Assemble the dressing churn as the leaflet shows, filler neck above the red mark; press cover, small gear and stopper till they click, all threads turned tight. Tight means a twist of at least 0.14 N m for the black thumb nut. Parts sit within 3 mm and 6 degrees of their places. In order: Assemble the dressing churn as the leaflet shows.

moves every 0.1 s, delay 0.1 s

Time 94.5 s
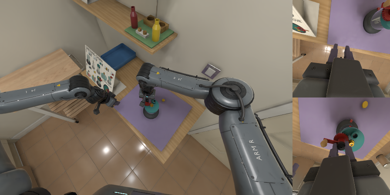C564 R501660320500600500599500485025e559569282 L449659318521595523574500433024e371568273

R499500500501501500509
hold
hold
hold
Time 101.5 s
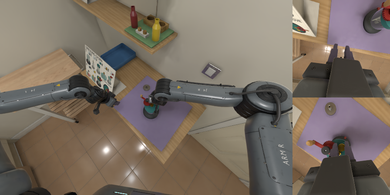C564 R514660323498592539600500506023e582568278 L449659318521595523574500433024e371567273

hold
R500501500
R500503500
R500505500
R500505500
R500505500
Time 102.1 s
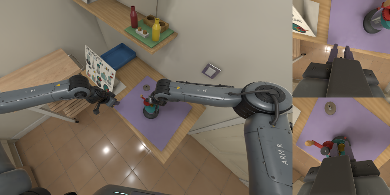C564 R515661323498592539600500506023e581568278 L449659318521595523574500433024e371567273

R500506500
R500506500
R500505500
R500505500
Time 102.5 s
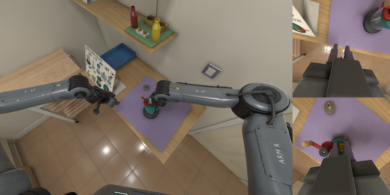C564 R515664323498592539600500506023e581570278 L449659318521595523574500433024e371567273

R500505500
R500507500
R500510499
R500512499
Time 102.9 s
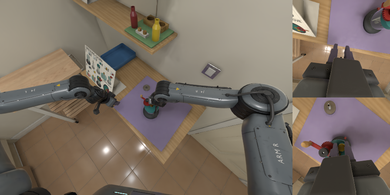C564 R514664324498592539600500506023e581571278 L449659318521595523574500433024e371568273

R500514499
R501514499
R501514499
hold
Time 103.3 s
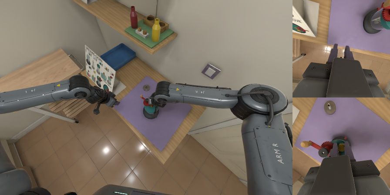C564 R514664324498592540600500506023e581571278 L449659318521595523574500433024e371568273

hold
R500510499
R500506499
R500502499
R500498499
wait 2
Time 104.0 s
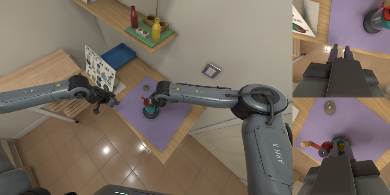C564 R514664324498592539600500506023e582571278 L449659318521595523574500433024e371567273

R500500500500500500500
hold
hold
hold
R500500500500500500510
R500500500500500500508
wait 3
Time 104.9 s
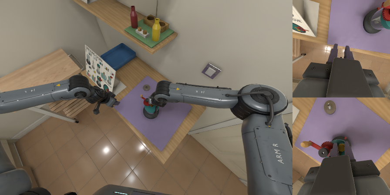C564 R514664324498592539600500506033e582571278 L449659318521595523574500433024e371567273

hold
R500499500
R500491499
R501480499499500500508
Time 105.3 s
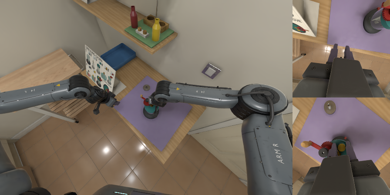C564 R514664324498592539600500506031e582571278 L449659318521595523574500433024e371567273

R508472492496501499500
R517468481492503499524
R528473468486505500500e522477490
R536482459481506500519e526471486
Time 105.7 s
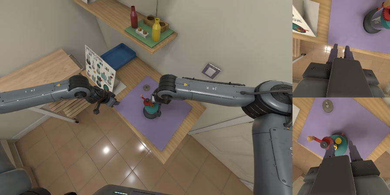C564 R521650315499596528600500502055e588562276 L448659318521595523574500433024e371567273

R537487458481506500500e524469484
R532489463483506500505e522473484
R524491471487505500500e517482487
R516494480491503500500
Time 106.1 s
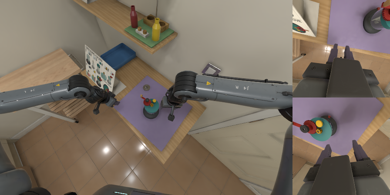C564 R534645301500600507600500494071e596553270 L449659318521595523574500433024e371567273

R509498489494501500500
hold
hold
hold
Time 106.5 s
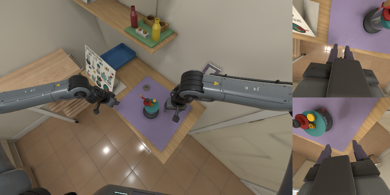C564 R537644297500600500600500492071e600551267 L449659318521595523574500433024e371567273

R500500500
hold
hold
hold
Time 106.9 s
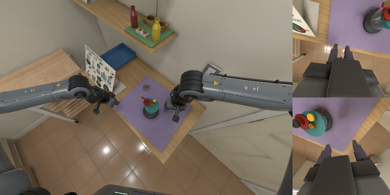C564 R537644297500600500600500492071e600551268 L449659318521595523574500433024e371567273

hold
hold
hold
hold
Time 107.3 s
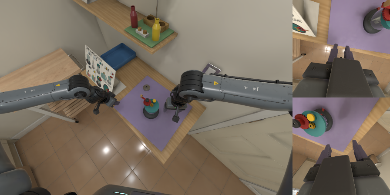C564 R537644297500600500600500492071e600551268 L449659318521595523574500433024e371567273

done
